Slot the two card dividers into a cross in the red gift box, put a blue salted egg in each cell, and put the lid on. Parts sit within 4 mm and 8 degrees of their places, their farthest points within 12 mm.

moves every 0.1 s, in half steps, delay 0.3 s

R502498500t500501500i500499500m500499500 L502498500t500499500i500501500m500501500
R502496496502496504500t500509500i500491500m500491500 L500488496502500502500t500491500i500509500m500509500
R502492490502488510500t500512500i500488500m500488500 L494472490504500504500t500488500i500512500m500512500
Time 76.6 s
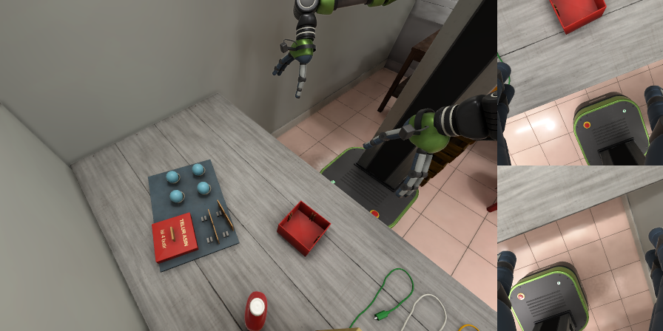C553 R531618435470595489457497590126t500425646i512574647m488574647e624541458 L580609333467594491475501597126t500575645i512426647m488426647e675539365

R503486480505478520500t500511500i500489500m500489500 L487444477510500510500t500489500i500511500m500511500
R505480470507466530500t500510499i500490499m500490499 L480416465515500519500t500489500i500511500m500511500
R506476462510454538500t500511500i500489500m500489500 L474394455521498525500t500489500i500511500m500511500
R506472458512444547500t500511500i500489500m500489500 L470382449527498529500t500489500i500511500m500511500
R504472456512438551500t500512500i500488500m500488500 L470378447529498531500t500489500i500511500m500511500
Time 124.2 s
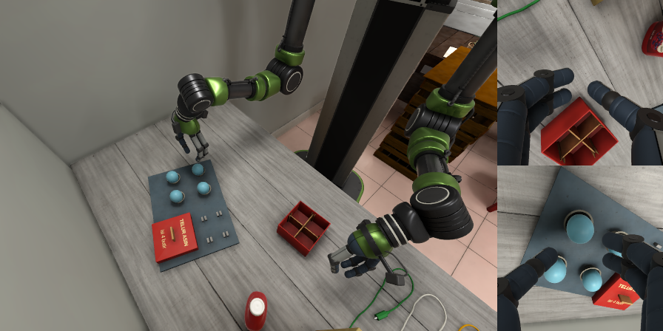C553 R449644373504598479582485445044t500469645i512530647m488530647e526607429 L551639281473594478404472494014t500516645i512485646m488485647e624608368

R500526496t500504499i500497499m500497499
R502544492t500501500i500499500m500499500
R502554490t500504499i500497499m500497499
R503554488t500499500i500501500m500500501
R502548490
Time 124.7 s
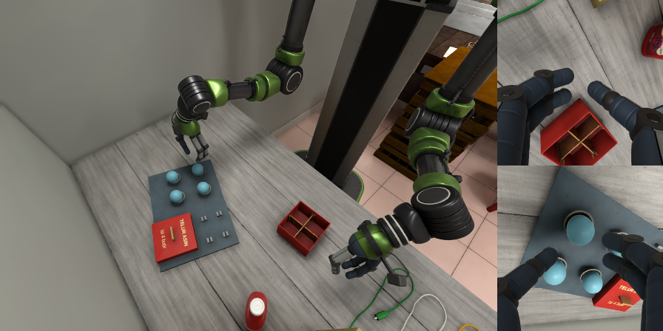C553 R449646373504598479582485445042t500470645i512529647m488529646e526607429 L551639281473594477404471494014t500516645i512485646m488485647e624608368

R502536492
R502528494
R502516496
hold
hold
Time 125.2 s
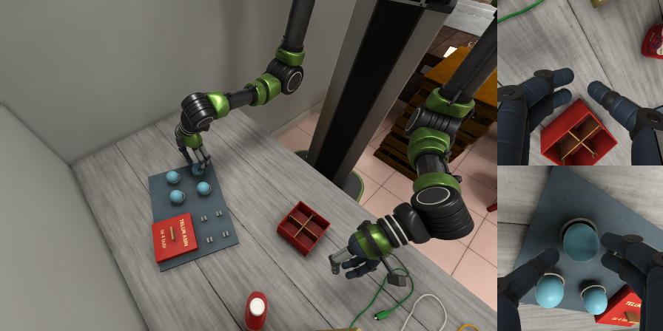C553 R449657370504598480582485445041t500470645i512528646m488528647e527607429 L551639281473594477404471494014t500516645i512485646m488485647e624608368

hold
Rt500504500i500496500m500494499
hold
Ri500496501m500494500
Rt500504500i500496500m500495500
Ri500495500m500501500
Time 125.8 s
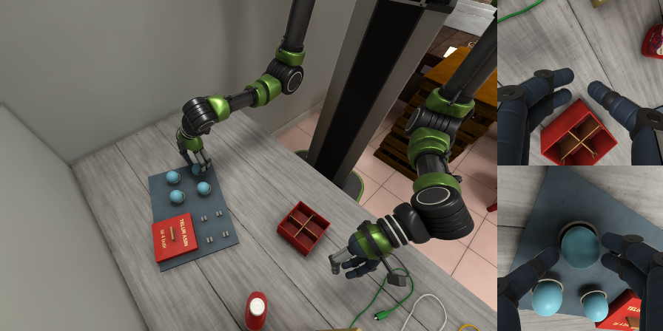C553 R450659370504598479582485445040t500471645i512528646m488528647e527607429 L551639281473594477404471494014t500516645i512485646m488485647e624608368

Rt500499501i500495500m500501500
Rt500502499i500498499m500497499
Rt500506499i500496499m500494499
Rt500507498m500494499
Rt500505499i500497499m500496499
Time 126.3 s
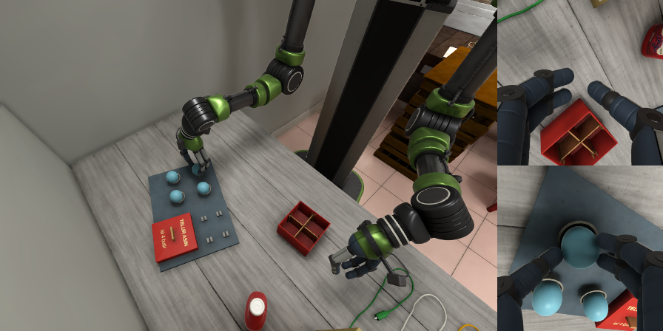C553 R450659370504598479582485445033t500474646i512523647m488524647e527607429 L551639281473594477404471494014t500516645i512485646m488485647e624608368

R500490502t500505499i500496499m500495499
R502474502500498502500
R514452493500492504500t500506499i500495499m500494499
R537436476502484508500t500507498
R564432457504476510500i500495499
R587442440507468514500t500508498i500494499
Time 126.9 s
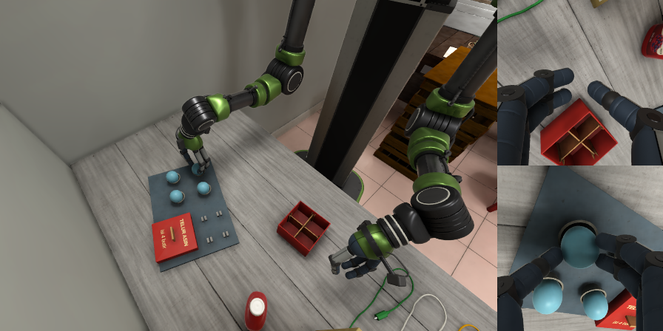C553 R449658370503598479582486445031t500475645i512523647m488522647e527607429 L551639281473594477404471494014t500516645i512485646m488485647e624608368

R599456432507462514500i500493498m500493498
R603466428507460516500t500509498
R603474428507458516500m500492498
R601480430507458516500
R599484432507458516500
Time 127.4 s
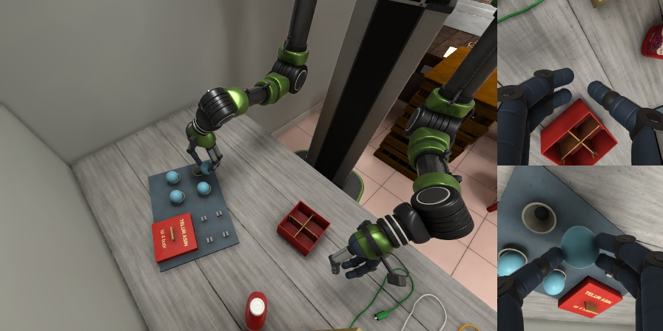C553 R463645361498599483592495461030t500475645i512523647m488522647e531608430 L551639281473594477404471494014t500516645i512485646m488485647e624608368

R595488434507458516500
R595490434507458516500
R595492434507458516500
R597494432507458516500
R599498432505458516500
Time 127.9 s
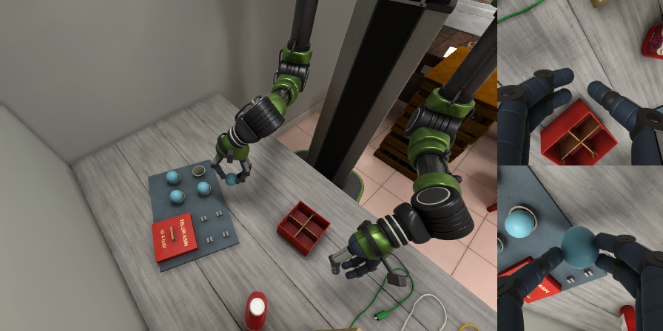C553 R485641346490599487599509491029t500475645i512522647m488521647e535608431 L551639281473594477404471494014t500516645i512485646m488485647e624608368

R603500430505458516500
R607504429507458516500
R605506427507462516500
R601512430505466514500
R585516442504472510500
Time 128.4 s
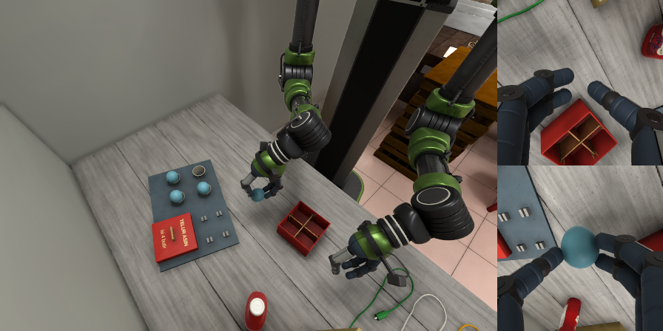C553 R506640331481597488595522523029t500475645i512522647m488521647e537608426 L551639281473594477404471494014t500516645i512485646m488485647e624608368

R562520459502480506500
R535516478502488504500
R516510491
hold
hold
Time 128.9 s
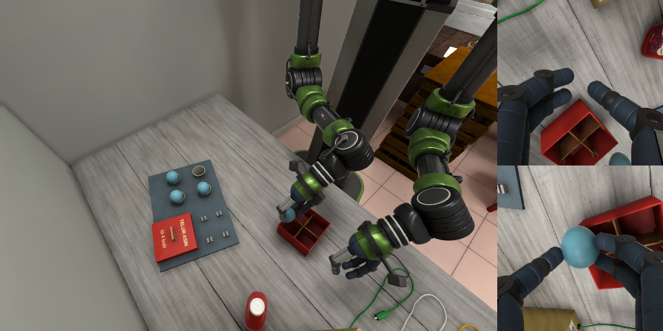C553 R526643317474596487584529546029t500475645i512522647m488521647e541606417 L551639280473594477404471494014t500516645i512485646m488485647e624608368

hold
hold
hold
R498498504
hold
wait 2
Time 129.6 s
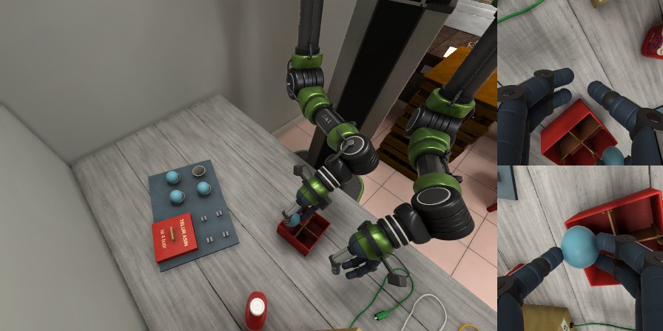C553 R528644316473595487582530548029t500475645i512522647m488521647e542606416 L551639281473594477404471494014t500516645i512485646m488485647e624608368

R500508502500490498500
R500518502500484498500
R498528502500480498500
R498532502498482498500
R500534502498488498500
R500536502
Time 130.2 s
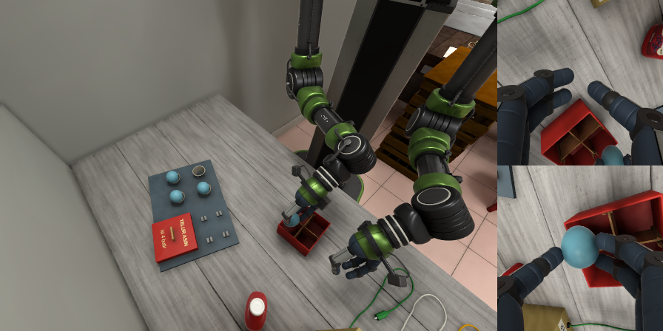C553 R528646316474596486580529552029t500475645i512522647m488521647e541606418 L551639280473594477404471494014t500516645i512485646m488485647e624608368

R500534502
R500528502
R500518502
hold
hold
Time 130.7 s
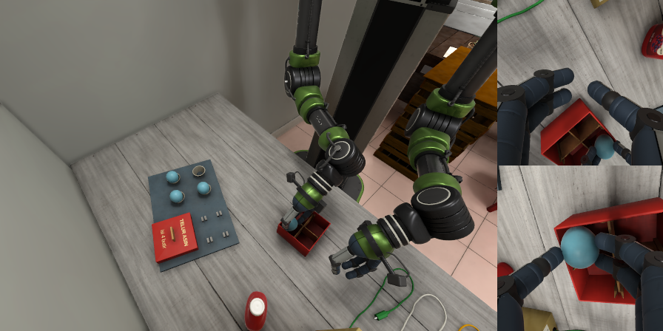C553 R528653316477596483576529558029t500475645i512522647m488521647e540607421 L551639281473594477404471494014t500516645i512485646m488485647e624608368

hold
Rt500504499i500497500m500496499
Rt500501500i500500501m500500501
Rt500498500i500501500m500502500
Rt500498500i500502499
Rm500501499
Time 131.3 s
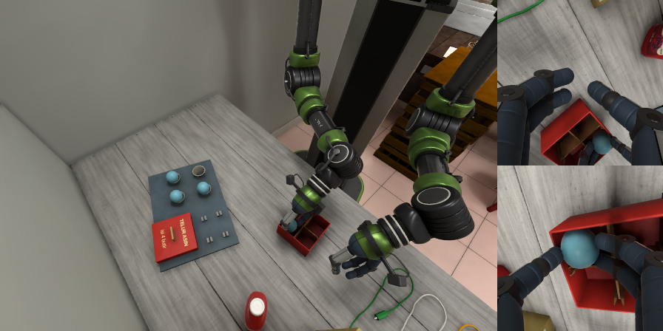C553 R528655316476596483576529558030t500475645i512523647m488521647e540607421 L551639281473594477404471494014t500516645i512485646m488485647e624608368

hold
R500490502t500499500i500501500
R500472502
R490452510496506498500m500502500
R469436525490516494500t500501500
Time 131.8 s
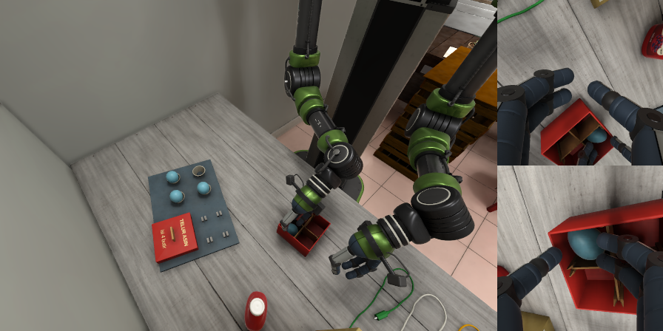C553 R528656316477596483576529558034t500473645i512525646m488523647e540607421 L551639281473594477404471494014t500516645i512485646m488485647e624608368

R442438547483528487500
R417450568475538483500
R398468584469546481500
R390480587467552479500
R390490587465556476500
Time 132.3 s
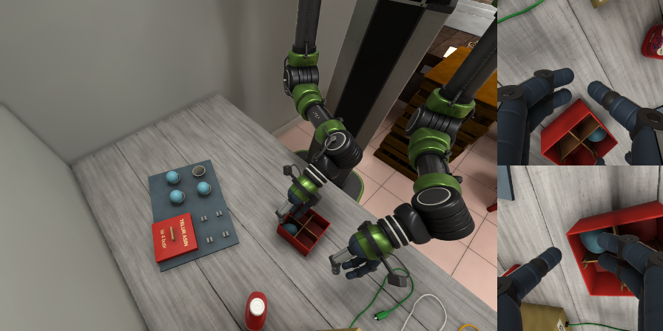C553 R523646319479596480581529551035t500473645i512525646m488525647e539607424 L551639280473594477404471494014t500516645i512485646m488485647e624608368

R392496587463558476500
R394500587463558476500
R392504585463558478500
R390508583463556478500
R390512583465556478500
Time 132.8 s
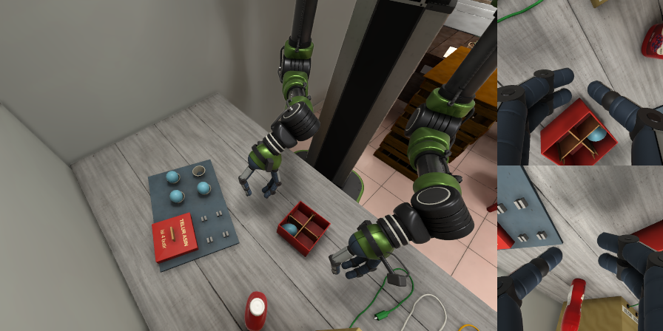C553 R500642336485592464598520510035t500474645i512525646m488526647e538608442 L551639281473594477404471494014t500516645i512485646m488485647e624608368

R390516581467552479500
R395522575471548481500
R407524560477538485500
R430526539484528491500
R457518518490516496500
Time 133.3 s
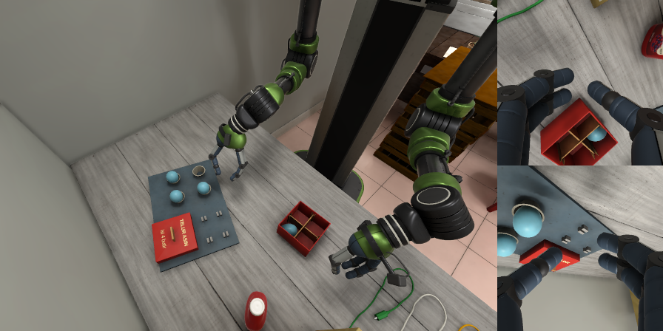C553 R476644353482583447594498466035t500474645i512525646m488526647e545607452 L551639281473594477404471494014t500516645i512485646m488485647e624608368

R480512507
hold
hold
hold
hold
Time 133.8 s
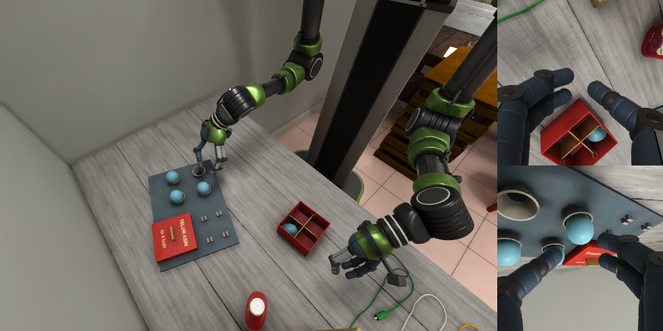C553 R461648361478577440585486449035t500474645i512525646m488526647e547607449 L551639281473594477404471494014t500516645i512485646m488485647e624608368

hold
R502498500
R504498500
hold
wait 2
R498508494t500497500i500504500m500503500
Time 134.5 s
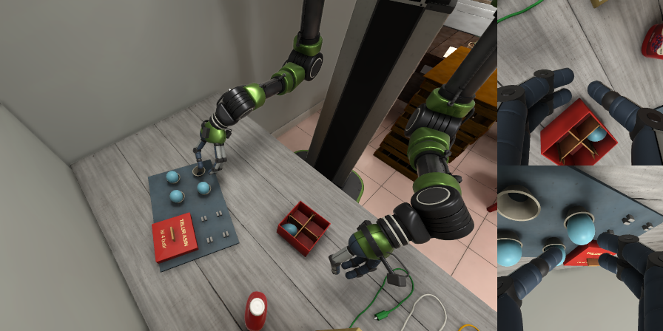C553 R461648361477577441585486449035t500474645i512525646m488526647e547607449 L551639281473594477404471494014t500516645i512485646m488485647e624608368

R495520486
R489534473i500503500
R487542467
R485540467
R489534473
R491526480
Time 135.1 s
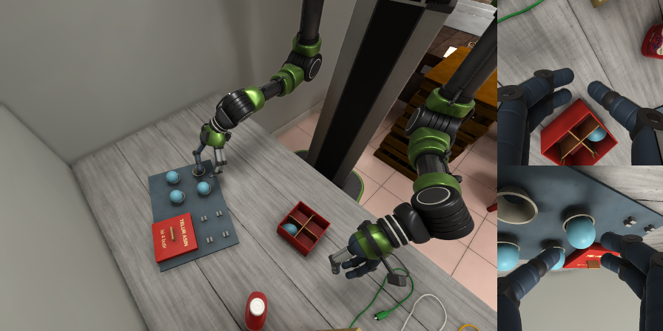C553 R461651359477577441585486449040t500471645i512528646m488528647e546608448 L551639281473594477404471494014t500516645i512485646m488485647e624608368

R495522484
hold
hold
hold
hold
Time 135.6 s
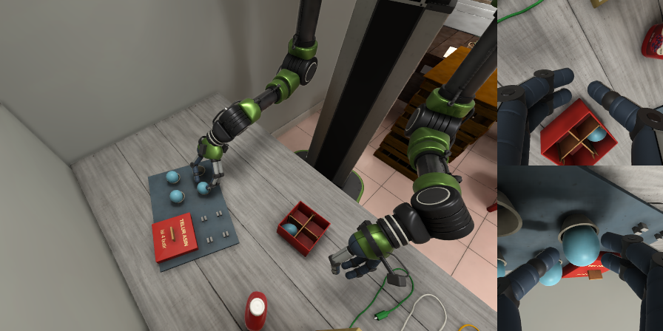C553 R458659353478577441585486449041t500471645i512529646m488528647e541608443 L551639281473594477404471494014t500516645i512485646m488485647e624608368

Rt500505500i500495500m500494500
hold
Rt500505500i500495500
Rt500505500i500495500m500494500
Rt500499500i500495500m500499500
Rt500501500i500499500m500498499
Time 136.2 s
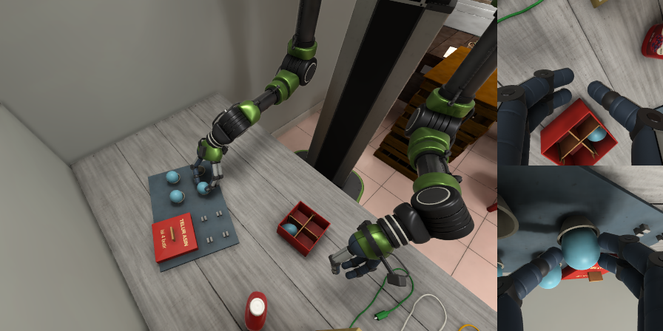C553 R458660352477577441585486449033t500474645i512525646m488524647e541608443 L551639281473594477404471494014t500516645i512485646m488485647e624608368

Rt500504498i500498499m500496498
R500500500t500509497i500497498m500494498
R500490500t500508498i500497499m500495499
R502474500i500496499
R514452493502498500500m500494499
R539434480506492498500
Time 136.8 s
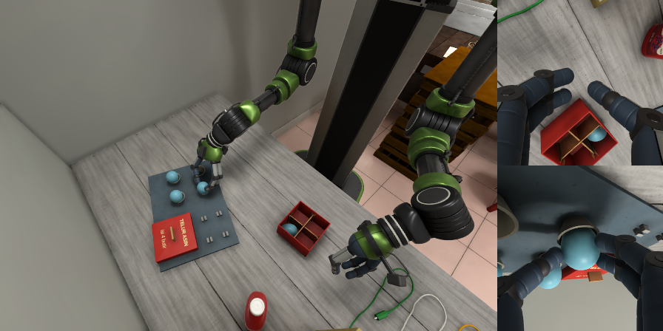C553 R458660352477577441585486449030t500476645i512522646m488523647e541608443 L551639281473594477404471494014t500516645i512485646m488485647e624608368

R566430461510486496500i500495499m500493498
R588438448514480497500t500507498
R603452438516478495500t500508498i500494499m500492498
R611462435518476495500
R613470431518474495500
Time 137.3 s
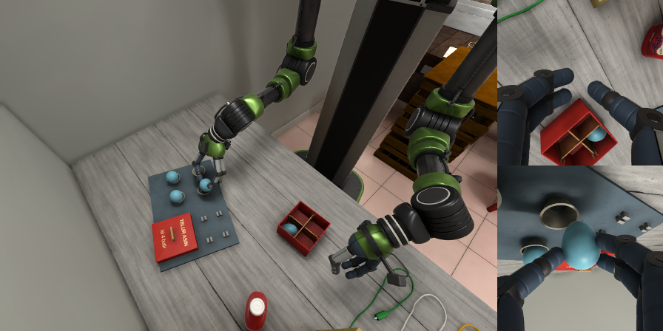C553 R463650349480579442587487452029t500476645i512523646m488523647e541608443 L551639281473594477404471494014t500516645i512485646m488485647e624608368

R615476431520472495500
R615482431520470493500
R617486431520470493500
R617488431520472493500
R615492431520472493500
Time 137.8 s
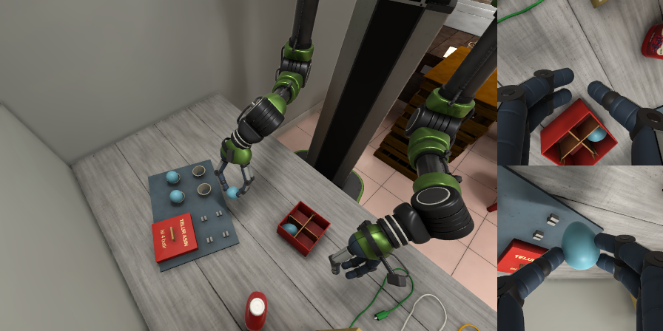C553 R487642336492587451594490466029t500476645i512522647m488523647e537608437 L551639281473594477404471494014t500516645i512485646m488485647e624608368

R615496431518474493500
R615500431518474493500
R613504433516476495500
R607508437514478495500
R590514448510484496500
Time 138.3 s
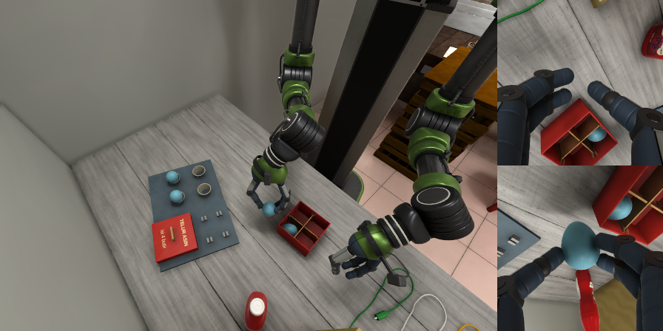C553 R513640321504594465598490485029t500476645i512522647m488523647e536607421 L551639281473594477404471494014t500516645i512485646m488485647e624608368

R566518463508488496500
R539516480
hold
hold
hold
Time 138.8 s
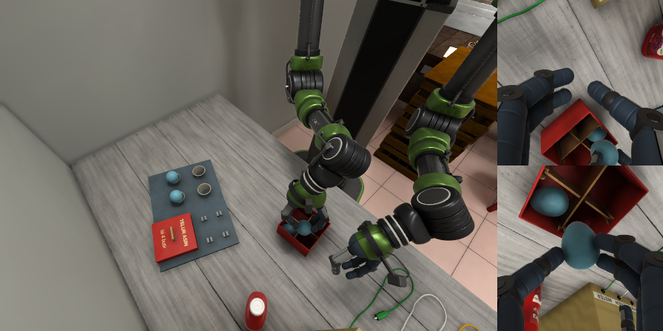C553 R535643309511597476599488498029t500476645i512522647m488523647e540603406 L551639280473594477404471494014t500516645i512485646m488485647e624608369

hold
hold
hold
R498498502
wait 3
R502510504496494498500
R502522506492490498500
R502534508492490496500
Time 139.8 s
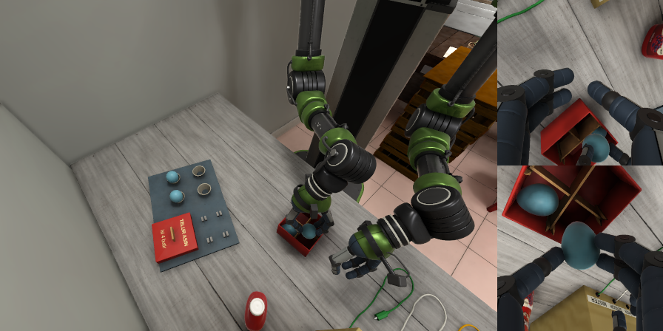C553 R536644307512597477599487499029t500476645i512522647m488523647e540602405 L551639281473594477404471494014t500516645i512485646m488485647e624608368

R500536506494494498500
R500536504496496498500
R500534502
R500530502
R500524502
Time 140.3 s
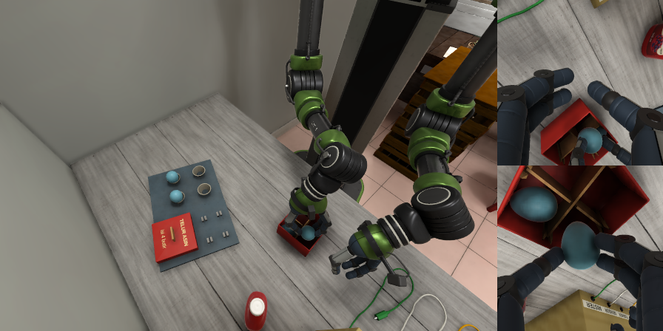C553 R537650308516595474599485505029t500476645i512522647m488523647e539604409 L551639281473594477404471494014t500516645i512485646m488485647e624608368

R500516502
R500506502
hold
hold
Rt500506498i500496498m500495498
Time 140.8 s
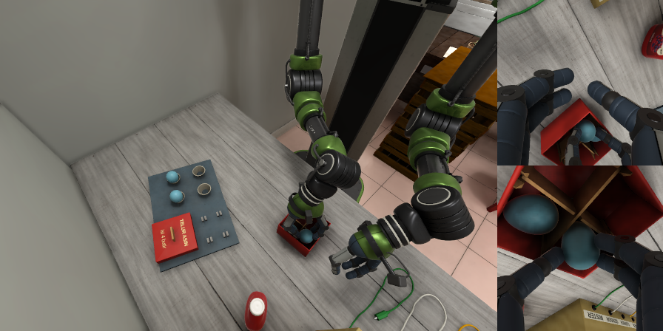C553 R537656308516595474599485506029t500476645i512522647m488523647e539604410 L551639281473594477404471494014t500516645i512485646m488485647e624608368

Rt500502500i500498500m500498500
Rt500499500i500501500m500501500
Rt500498500i500502500m500502500
Ri500502500m500502500
Ri500502500m500502500
R500496502m500501500
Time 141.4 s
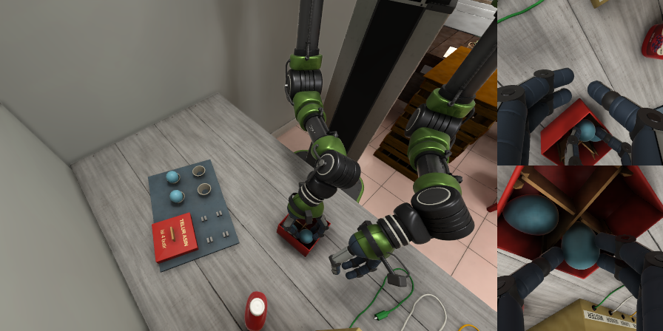C553 R537656308516595474599485506031t500475646i512523647m488524647e539604410 L551639281473594477404471494014t500516645i512485646m488485647e624608368

R500482502
R496464504500502500500
R477446515500506502500t500499500
R453436530500512502500
R422442549500518504500
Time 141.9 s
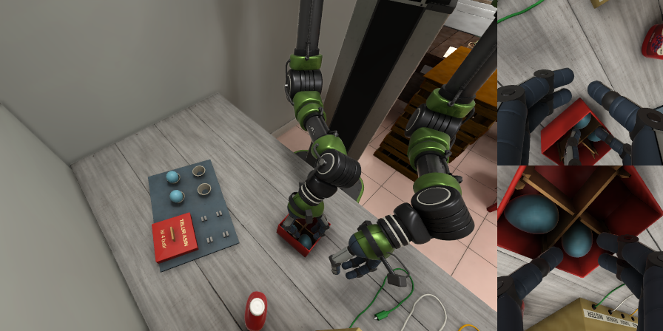C553 R537654308516595474599485506034t500474645i512525647m488525647e539604410 L551639281473594477404471494014t500516645i512485646m488485647e624608368

R401454562500524504500
R389470571502528506500
R385478573502530506500
R383484573502532508500
R383486573502532508500
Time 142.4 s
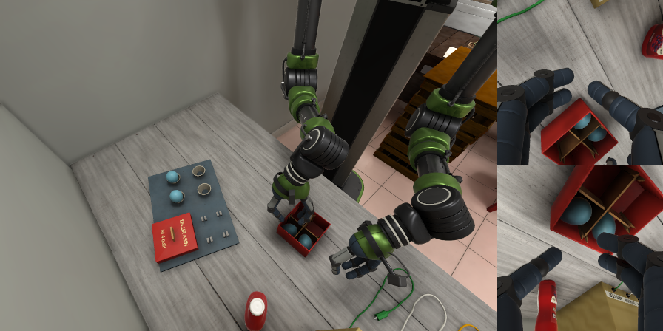C553 R523643316511595472599487494035t500473645i512525647m488525647e537605414 L551639281473594477404471494014t500516645i512485646m488485647e624608368

R381488573502534508500
R383492573502534508500
R383494571502536508500
R383496571502536508500
R381498571502536508500
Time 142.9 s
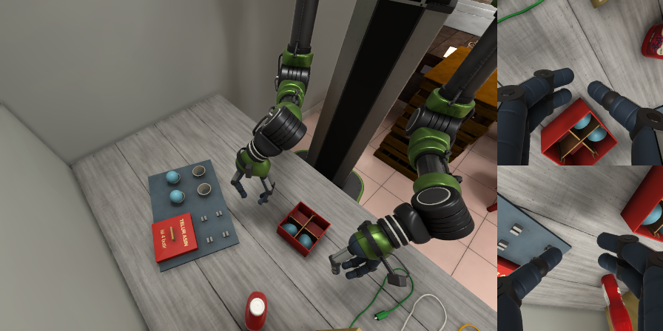C553 R496640331499596472595492471035t500473645i512525647m488525647e534607422 L551639281473594477404471494014t500516645i512485646m488485647e624608368

R381500571502536508500
R381502571502534508500
R381502571502534508500
R381506571502532508500
R383508569502530508500
